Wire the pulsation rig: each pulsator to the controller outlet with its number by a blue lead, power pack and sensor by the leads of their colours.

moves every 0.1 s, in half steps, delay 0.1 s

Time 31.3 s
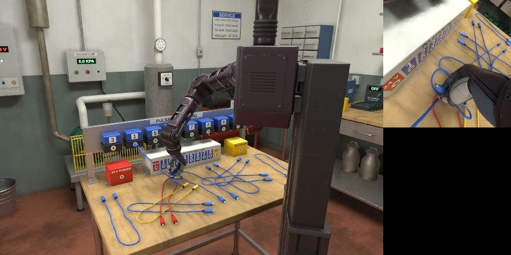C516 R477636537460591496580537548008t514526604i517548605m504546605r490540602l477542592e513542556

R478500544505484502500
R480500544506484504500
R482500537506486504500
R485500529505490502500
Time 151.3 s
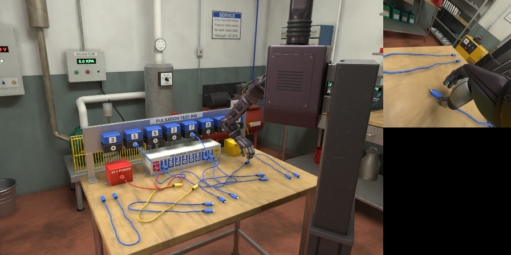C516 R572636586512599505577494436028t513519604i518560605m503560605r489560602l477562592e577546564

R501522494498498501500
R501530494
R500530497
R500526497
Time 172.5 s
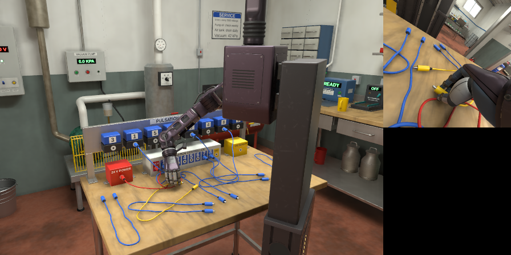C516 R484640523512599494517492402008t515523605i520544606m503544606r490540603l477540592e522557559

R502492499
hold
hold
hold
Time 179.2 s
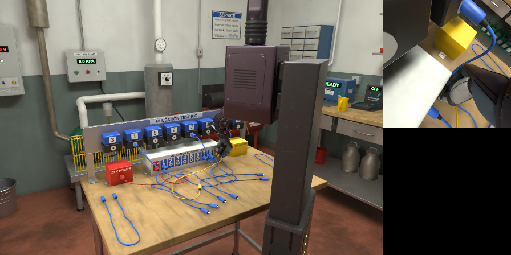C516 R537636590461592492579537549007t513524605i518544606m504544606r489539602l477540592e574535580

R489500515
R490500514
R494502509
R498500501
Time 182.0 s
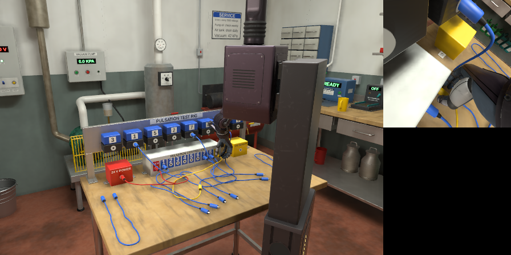C516 R537636589461592493579537549029t513519604i518560605m503560605r490557602l477561592e575535580

Rt500500501
R500498497
R505496494t500501500
R512488489
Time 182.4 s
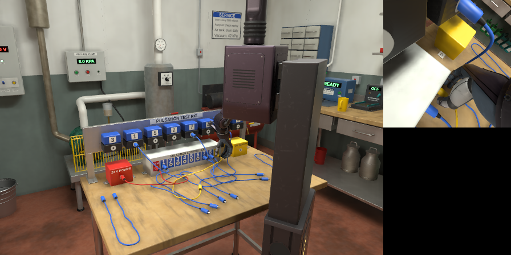C516 R537636588461592493579537549029t512518605i518560605m504560605r490560602l477562592e576534580

R518478484
R525468470
R537460449
R540458429500502497500
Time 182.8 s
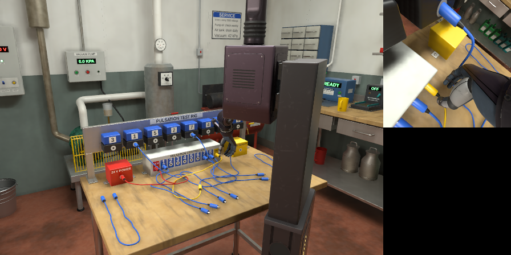C516 R543630582461592493579537549029t512519604i518560605m504560605r490560602l477562592e584530578

R534460414500504497500
R510470404503508493500
R479480402506514491500
R443494403507520485500e384550519
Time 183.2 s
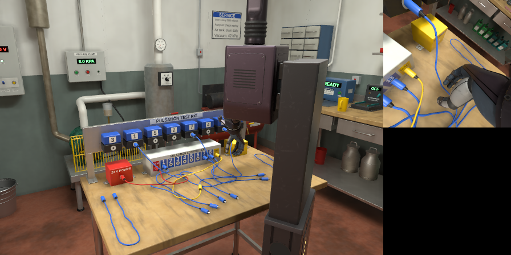C516 R546623563464593498583533545029t512519604i518560605m504560605r490560602l477562592e583532578

R418504406506524481500e304538518
R403508412509528479500e261522496
R399510417511528477500e274514463
R399512415508530477500e303512434
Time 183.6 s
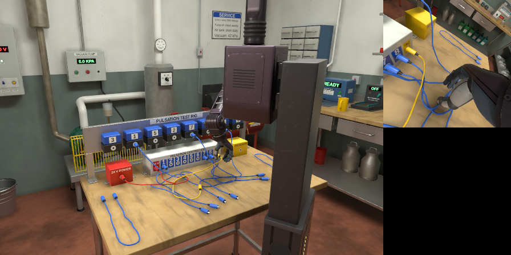C516 R528625545478597509594518530029t512519604i518560605m504560605r490560602l477562592e540539577

R400514412507530475500e321502412
R403518412505530477500e342496396
R405520415503528480500e377502394
R419522425502524482500
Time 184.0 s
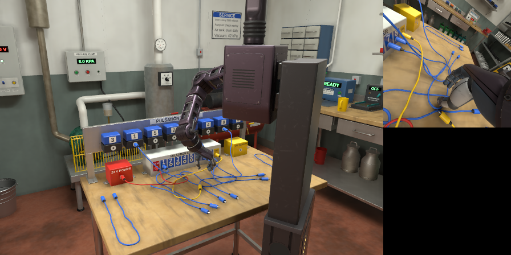C516 R508629528498599516600501510029t512519604i518560605m504560605r490560602l477562592e507539556

R443526438500520486500
R473530458499514488500
R494528477
R505520489
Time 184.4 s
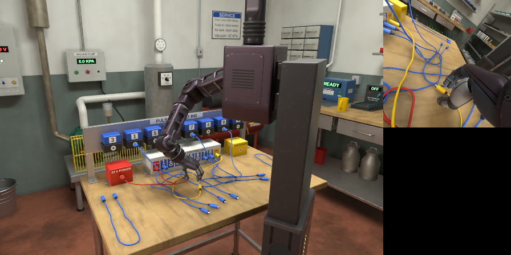C516 R501634518508598516600492499029t512519604i518560605m504560605r490560602l477562592e502547545

R507514495
R504506499500502500500
R502502499
hold
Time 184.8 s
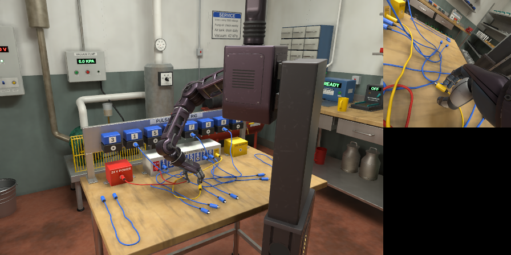C516 R501636518509598516600492498029t512519604i518560605m504560605r490560602l477562592e502549544

hold
R503500498
R509502491501498502500
R518506484
R529514475
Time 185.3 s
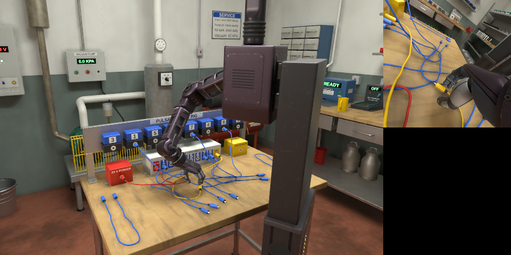C516 R503637516508598516600492499029t512519604i518560605m504560605r490560602l477562592e502549544

R533522471502498499500
R523530481
R511532495
R504524512
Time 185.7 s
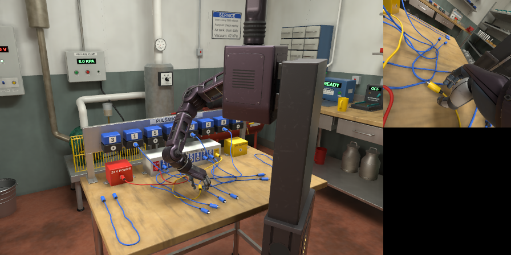C516 R508643513508598517600492500029t512519604i518560605m504560605r490560602l477562592e503554541

R502512523
R501504522
R500504514t501500500
hold
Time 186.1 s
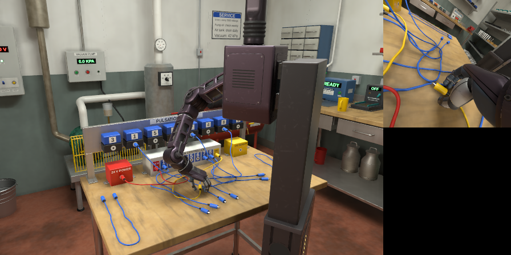C516 R508644517508598517600492500028t510519604i518560605m504560605r490560602l477562592e504554543

Rt503500501
R500502503t504499501
Rt504499501
hold
R501504502t504498500
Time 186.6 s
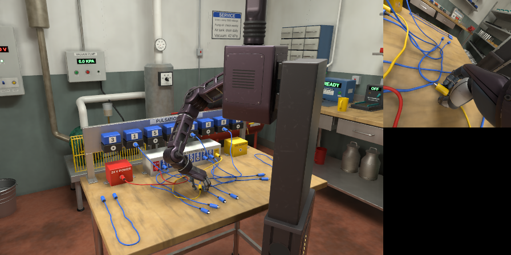C516 R508644517508598517600492500027t512520604i518560605m504560605r490560602l477562592e505554543

R501504504
R502504506500500500500
Rt503498501
R501502504
R500502503t503498501m499500500
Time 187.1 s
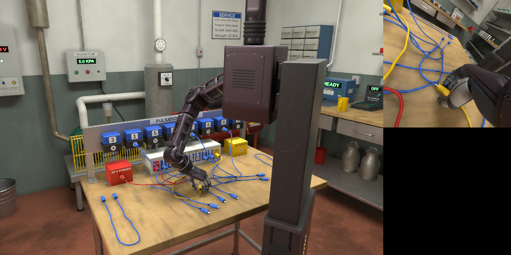C516 R508644518507598516600493500028t513520604i518560605m504560605r490560602l477562592e505554544

hold
hold
Rt501504500i500495500m500495500r500496500l500495500
Rt500504500
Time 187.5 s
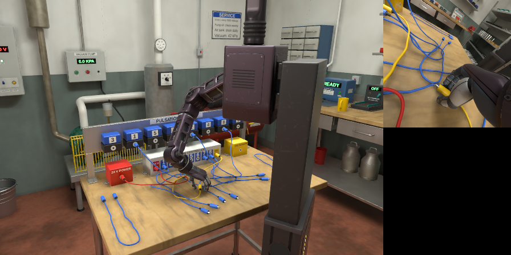C516 R508644518507598516600493500026t514520605i518559605m503559605r490559602l477561592e505554544

Rt499505500i500495500m500495500r500496500l500495500
R502502499t499505500i500495500m500495500r500496500l500495500
Rt499505500i500495500m500495500r500496500l500495500
Rt499506500i500494500m500495500r500496500l500495500
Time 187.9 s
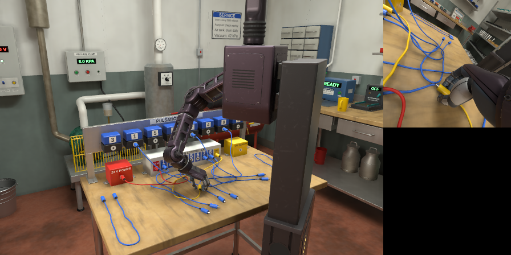C516 R508644518507598517600493500016t513524605i518554606m503552605r490554602l477554592e505554544

Rt500506500i500493500m500495500r500496500l500495500
Rt500502500i500493500m500495500r500496500l500495500
Rt500500499i500491499m500500499r500496500l500495500
Rt500509498i500493498m501497499r500491500l500494500
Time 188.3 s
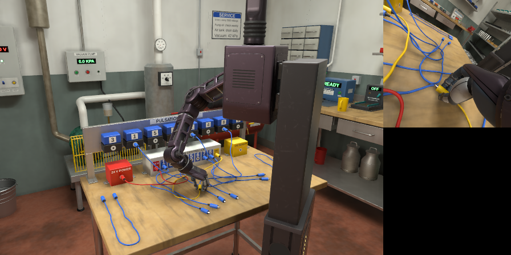C516 R509644518508598517600492500012t513525605i518550607m503549606r490549602l477547592e505554544

Rt501516495i499490496m501495498
Rt502522493i499487495m501493498
Rt502522492i499486494r500497499
Rr501496498
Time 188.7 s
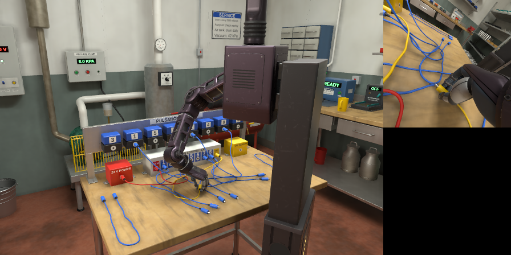C516 R509644518508598517600492500009t513528605i518550607m504549606r489543603l477543592e505554544

hold
Ri499486495
Rr500497499
hold
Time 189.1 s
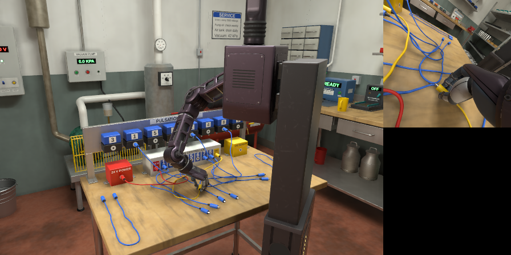C516 R509644518508598517600492500009t514528605i518550606m504549606r490543603l477543592e505554544

hold
hold
hold
R497498500
R497492500
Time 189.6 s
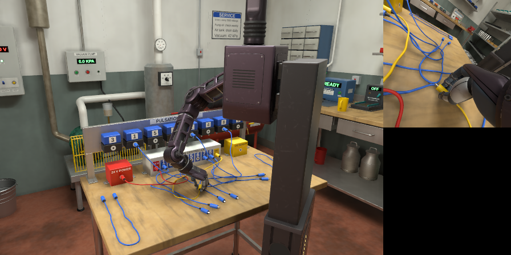C516 R508644518508598517600492500008t514528605i518550606m504549606r489543603l477543592e505554544

R499480498
R500470497
R500474497
R502484499
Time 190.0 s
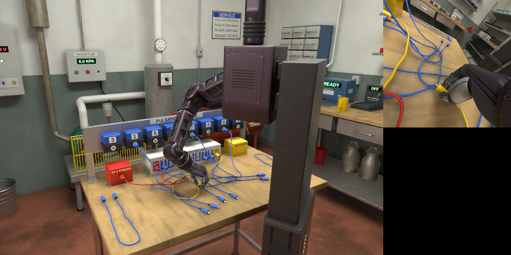C516 R508639518507598516600492500008t514528605i518550606m504548606r489543603l477543592e504551546

hold
hold
hold
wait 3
R500500497
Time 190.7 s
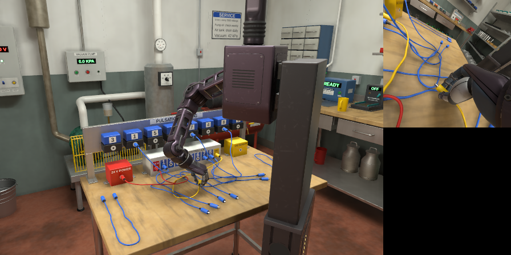C516 R508639518508598517600492500008t514528605i518550606m504548606r489543603l477543592e504550546

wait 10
R504496502501498502500
R511492509501494504500
R526482523500488507500
R542472539499484513500
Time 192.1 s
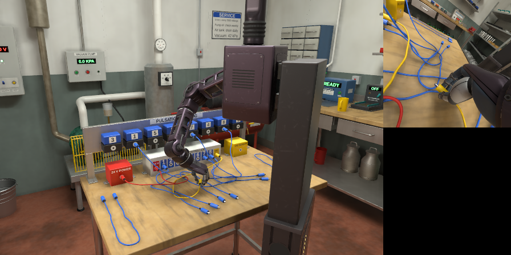C516 R510638520505598517600494503008t514528605i518550606m504548606r489543603l477543592e505547549

R558460554498478518500e528444563
R568452564496474522500e537432569
R565454559495474521500e545442563
R554462545496478515500e552460556
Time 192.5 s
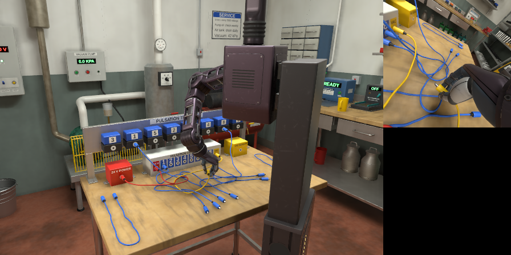C516 R522629532488598514598509520008t514528605i518550606m504548606r489543603l477543592e513535563

R534476527499486508500e545482539
R517488513501494504500e528494522
hold
hold
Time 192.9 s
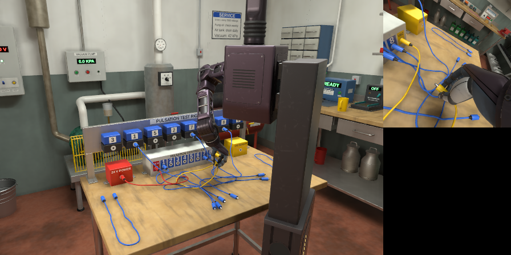C516 R528625538480597512595516528008t514528605i518550606m504548606r489543603l477543592e519533569

hold
B498498495
B493492482
B487485464
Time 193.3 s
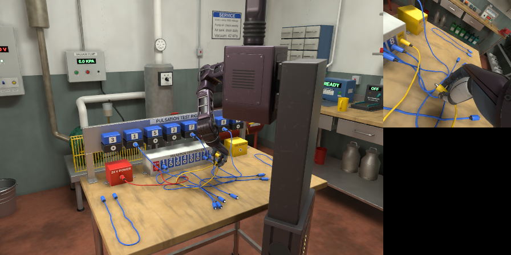C516 R529625538481597512595515527008t514528605i518550606m504548606r489543603l477543592e523533570

R507498500 B481479448
B477476440
B477475440
B480478446
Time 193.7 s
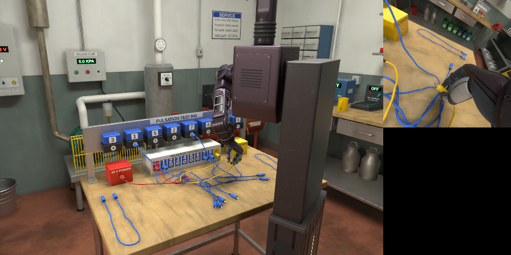C516 R553625545483597515598515512008t514528605i518550606m504548606r489542602l477543592e554533577

B485484460
B492492479
hold
hold
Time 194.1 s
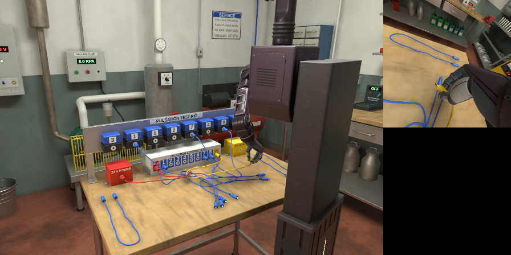C516 R569625546484597517599516502008t515528605i518550606m504548606r489541602l477543592e568533579

hold
hold
hold
hold
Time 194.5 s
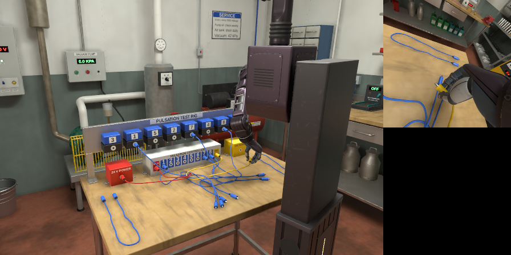C516 R568625547484597516599515503008t515528605i518550606m504548606r489541602l477543592e568533579

hold
hold
hold
hold
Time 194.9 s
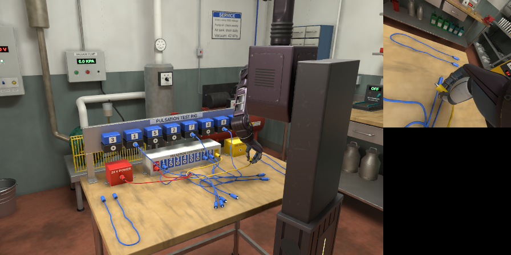C516 R568625546485597517599515502008t515528605i518550606m504548606r489541602l477543592e568533579

R503498503500498500500
R508496512500494503500e526498509
R520494532499486507500e564492519
R534490554498476512500e607488524
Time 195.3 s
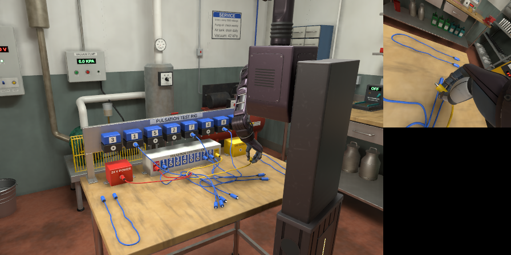C516 R569624548483597516598517505008t515528605i518550606m504548606r489541602l477543592e574532581

R549486579497466516500e657476520
R559484595496460517500e695468502
R560490604495458519500e697468478
R554500601496460517500e667476461
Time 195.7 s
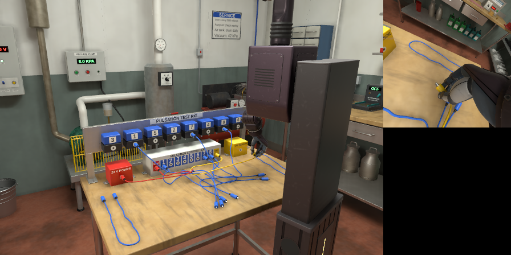C516 R579622566469595507592528528008t515528605i518550606m504548606r490540602l477543592e611526582

R534526588497468513500e600500466
R515548577498478509500e542522480
R496560564499488504500e495536496
R485560553e475542502
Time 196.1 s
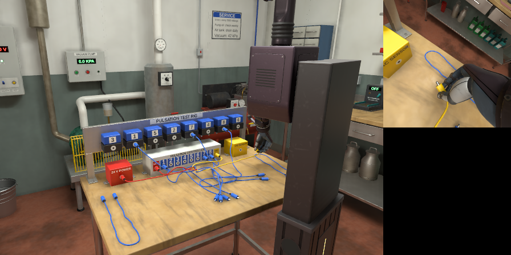C516 R585629584460592497581537545007t516528605i518550607m504546605r490540602l477543592e622529577

R480544540m500498499l500501500e475536502
R481524529t501510496e484526500
R487510515t499497503i500497501m499498502r500502501e496514499
Rm499498501
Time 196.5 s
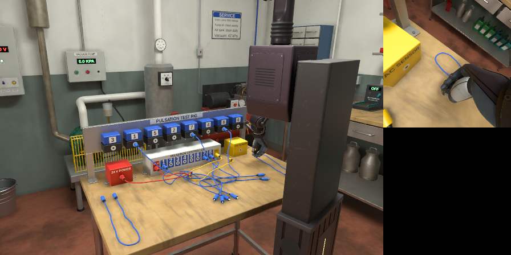C516 R581637592460592496581537545000t513539602i518545605m504543604r490540602l477544592e619535578

Rt500497501i499498499m500501500
Rt501507498i499494498m500498499
Rt501504498i499497499m500501500r500503500l499502500
Rt500494500i500506500m500508501r500508500l500506500
Rt500485500i500514500m500513500r500512500l499513500
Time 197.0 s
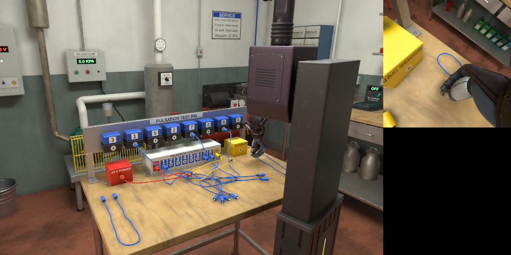C516 R581637592460591496581537545000t513536604i518544606m503543605r490544602l477545592e619535578

Rt500484501i500517501m500515500r500514500l500514500
Ri500510500r500511500l500508500
Ri500504499l500506500
hold
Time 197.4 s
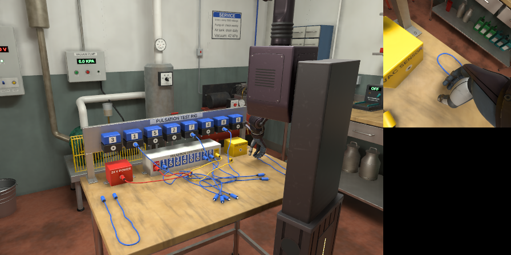C516 R581637592460591496581537546026t513521605i518559606m503558605r490559602l477559592e619535578

hold
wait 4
R500498497
R501494496
R504486493e519500492
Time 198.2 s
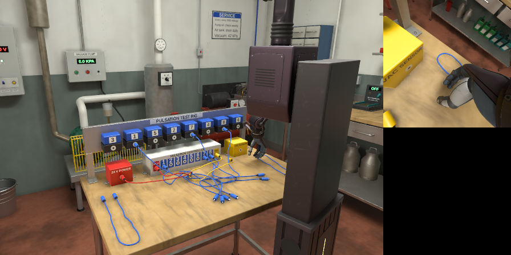C516 R581637592460591496581537545028t513519605i518560605m503559605r490560602l477561592e619535577

R505478488e526496490
R506472487
R506470487
R503478490
